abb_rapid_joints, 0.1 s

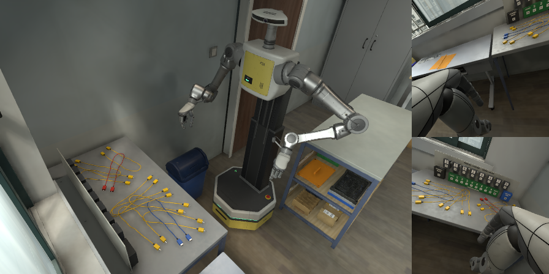R joints 5 25 -30 133 6 -88 55, 502 -167 228, 3 25 -97, 99 -13 0, 17, tips 15 27 134, 16 74 135, 7 47 80, -11 44 71. L joints -31 61 -36 131 -21 -57 102, 306 376 117, 9 -15 -98, -87 -50 0, 17, tips 15 -27 134, 16 -74 136, 7 -47 80, -11 -43 72. Torso joints 916. Base. Camera 1275 891 1146, -53 -60 -61, -77 64 4
T_ROB_R: MoveAbsJ [5.4,24.8,-30.2,132.9,5.8,-87.8,54.9], vmax, fine, tool0;
T_ROB_R: g_MoveTo 17.3;
T_ROB_R: Set_thumb [14.7,27.0,134.1];
T_ROB_R: Set_index [16.3,73.8,135.5];
T_ROB_R: Set_middle [6.8,47.2,80.4];
T_ROB_R: Set_ring [-10.8,43.5,71.2];
T_ROB_L: MoveAbsJ [-31.1,60.9,-35.9,131.2,-20.6,-57.1,102.4], vmax, fine, tool0;
T_ROB_L: g_MoveTo 17.1;
T_ROB_L: Set_thumb [14.7,-27.1,134.4];
T_ROB_L: Set_index [16.5,-73.6,135.6];
T_ROB_L: Set_middle [6.6,-47.1,79.9];
T_ROB_L: Set_ring [-10.7,-43.3,71.5];
Set_torso [915.8];
Set_base [0.0,0.0,0.0];

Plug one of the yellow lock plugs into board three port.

T_ROB_R: MoveAbsJ [4.3,25.4,-29.7,134.0,5.9,-87.5,54.7], vmax, fine, tool0;
T_ROB_R: g_MoveTo 17.4;
T_ROB_R: Set_thumb [14.8,27.0,134.1];
T_ROB_R: Set_index [15.7,73.8,135.1];
T_ROB_R: Set_middle [6.7,47.0,80.3];
T_ROB_R: Set_ring [-10.8,42.9,71.3];
T_ROB_L: MoveAbsJ [-31.9,60.5,-36.1,132.1,-21.9,-57.8,102.4], vmax, fine, tool0;
T_ROB_L: Set_thumb [14.9,-26.9,134.5];
T_ROB_L: Set_index [16.7,-74.6,135.8];
T_ROB_L: Set_middle [6.4,-47.1,79.9];
T_ROB_L: Set_ring [-11.0,-43.4,71.0];
Set_base [13.1,11.7,-0.7];
